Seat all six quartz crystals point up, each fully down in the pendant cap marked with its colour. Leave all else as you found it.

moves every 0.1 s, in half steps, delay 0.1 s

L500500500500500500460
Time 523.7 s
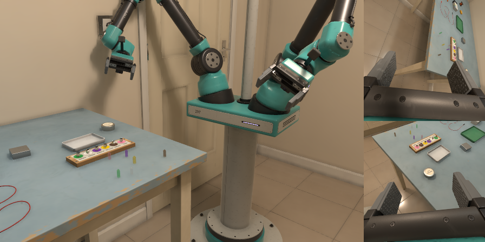C519 R435555559506540409405473482094 L562550453426545451433452557094

L487506489501500497460
L468516474501498493460
L445524462502498487460
L428530452502498483466
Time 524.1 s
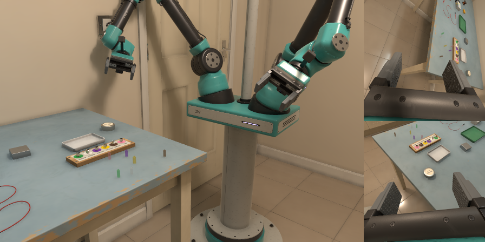C519 R435555559506540409405473482094 L557553450428548450431454556071

L420534450501498481500
L418534454502496483500
L415532457502496483500
L414532460501496481500
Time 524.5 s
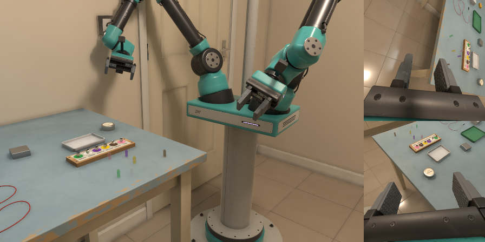C519 R435555559506540409405473482094 L540560439436558450425463554041

L413532466501494481500
L410534469502494483500
L409532475502496483500
L408532477502494483500
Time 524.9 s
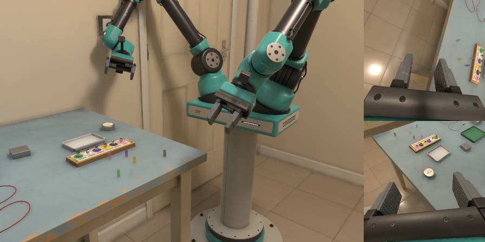C519 R435555559506540409405473482094 L520567432446567449418473551041

L408528482500494484500
L406526487500494484500
L408526494500494484500
L406532499502494483500
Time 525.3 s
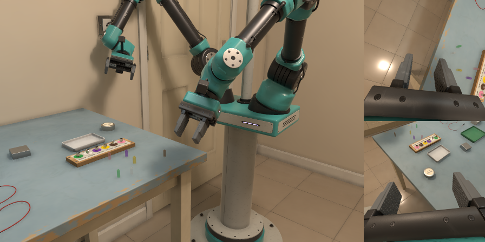C519 R435555559506540409405473482094 L498575429458574447413485547041

L404536504503494485500
L408536507501494486500
L411534512501494486500
L414532517501494486500
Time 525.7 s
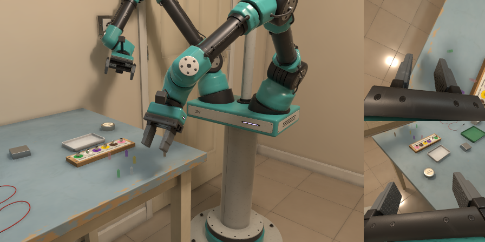C519 R435555559506540409405473482094 L480581430469579447410493543041

L425528518502494487500
L442522516502496492500
L468512508500496496500
hold
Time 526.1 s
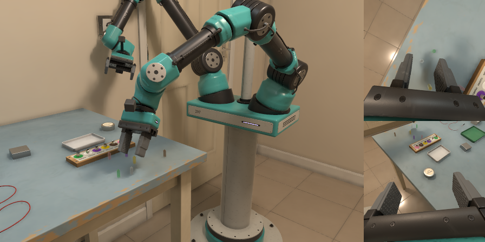C519 R435555559506540409405473482094 L465587434478582447408500539041

hold
hold
L500500500
L500500500500504500500
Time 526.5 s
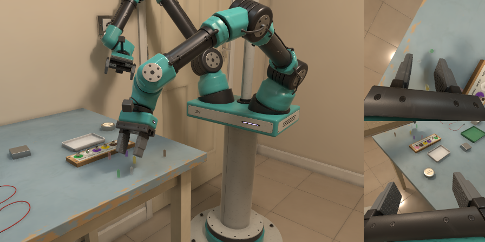C519 R435555559506540409405473482094 L465587434478582447408500539041

L499504498500512500500
L503508496501522502500
L503510496501530502500
L503510496500534500500
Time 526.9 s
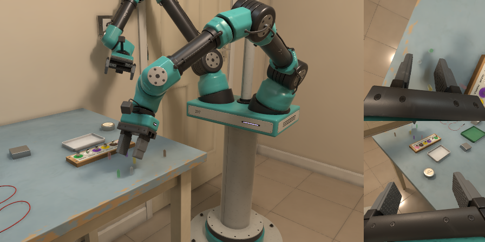C519 R435555559506540409405473482094 L465588433471582450413500549041

L503516496500536500500
L504518495500538500478
L503522496501538502500
L503526496501534502500
